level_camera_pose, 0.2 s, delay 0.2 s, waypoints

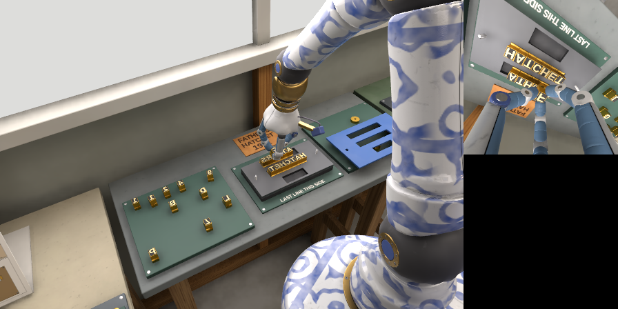R 75 597 628, -11 99 7, -88 -7 -47, 15, tips 0 -13 145, 15 8 146, -14 7 146. Base. Camera 665, -4 69 72, 100 6 0
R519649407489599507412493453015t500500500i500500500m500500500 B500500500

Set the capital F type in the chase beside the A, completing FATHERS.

R533650417488599510411494454000t500507497i488495495m512497494
